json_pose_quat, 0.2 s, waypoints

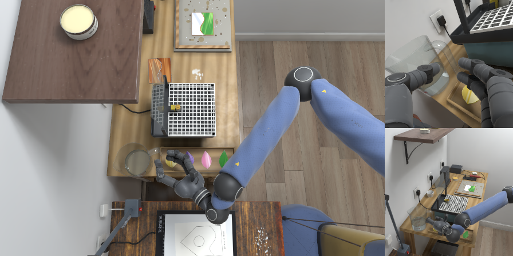R 806 -461 953, 68 -67 -30, -71 -51 -48, 33, tips 0 -28 177, 15 27 178, -15 27 178. Camera 710 -336 1900, 0 -25 -97, -100 0 0
{"arm": {"position": [0.806, -0.461, 0.953], "rotation": [0.075, 0.641, -0.488, 0.588], "gripper": 0.033, "thumb": [0.000, -0.028, 0.177], "index": [0.015, 0.027, 0.178], "middle": [-0.015, 0.027, 0.178]}}

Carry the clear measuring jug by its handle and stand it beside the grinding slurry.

{"arm": {"position": [0.816, -0.486, 0.945], "rotation": [0.076, 0.640, -0.489, 0.587]}}
